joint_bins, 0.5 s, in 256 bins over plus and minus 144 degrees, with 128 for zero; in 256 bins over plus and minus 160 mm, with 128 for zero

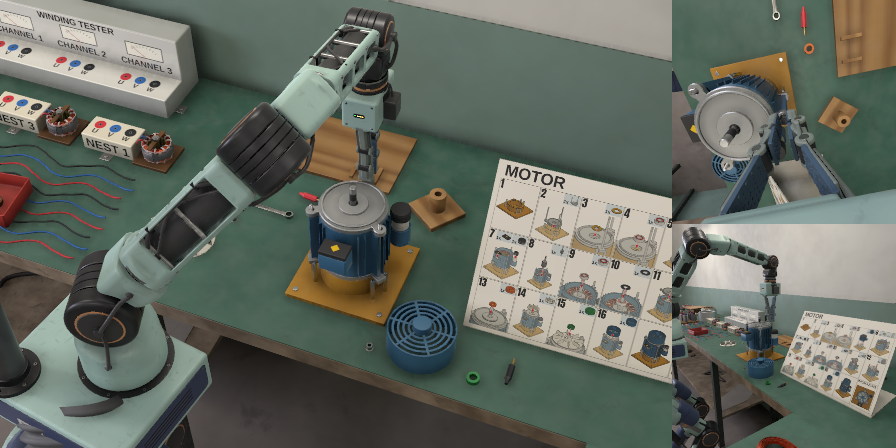R joints 63 40 69 90 -38 77 -91, 514 -158 205, 0 0 -100, 98 20 0, 10. Torso joints 295. Camera -557 -752 1358, 58 36 -73, 51 -86 -2

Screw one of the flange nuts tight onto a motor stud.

127 127 126 128 130 127 134 1 128
